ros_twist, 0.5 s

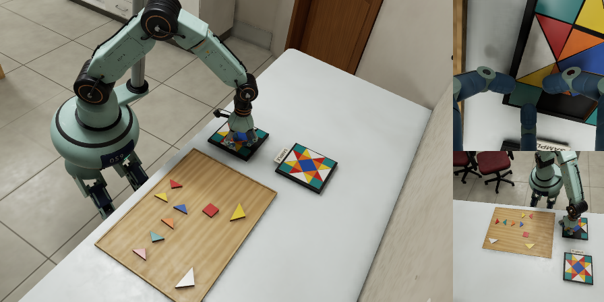R 359 313 47, 1 -3 -100, 1 100 -3, 31, tips 0 -23 132, 21 12 132, -20 12 132. Base. Camera 987 -475 1036, -45 53 -72, 70 71 8

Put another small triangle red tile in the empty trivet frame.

twist: {linear: {x: 0.056, y: -0.260, z: 0.002}, angular: {x: 0.00, y: 0.00, z: 0.10}}
gripper: {position: 0.031}
thumb: {thumb_x: 0.000, thumb_y: 0.000, thumb_z: 0.000}
index: {index_x: 0.000, index_y: 0.000, index_z: 0.000}
middle: {middle_x: 0.000, middle_y: 0.000, middle_z: 0.000}
cmd_vel: {linear: {x: 0.000, y: 0.000}, angular: {z: 0.000}}
